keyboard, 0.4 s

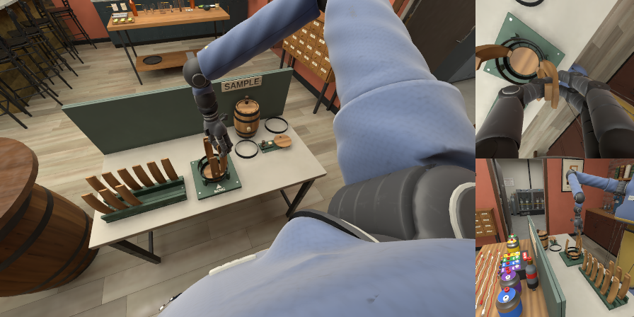R -75 622 533, 16 98 -13, 74 -21 -64, 3, tips 0 -13 176, 15 13 178, -15 12 177. Base. Camera 889, 0 79 62, 100 0 0

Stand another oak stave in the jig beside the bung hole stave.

> a6 f41 s1 x3
